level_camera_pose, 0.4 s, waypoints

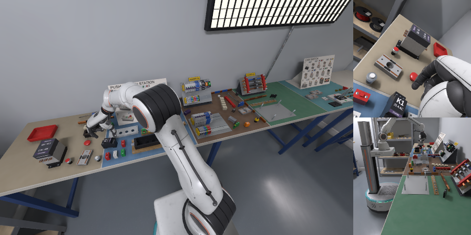R -445 635 477, 0 100 0, -99 0 -11, 59, tips 21 11 176, 21 121 178, 8 62 105, -14 57 94, -30 56 85. Base. Head -19 45. Camera 1587, 0 71 71, 100 0 0
R389659369500600500401500489059t500500500i500500500m500500500r500500500l500500500 B500500500 E500500

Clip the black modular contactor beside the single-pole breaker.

R390673366500600500401500489060r500500499l500500499 E501500
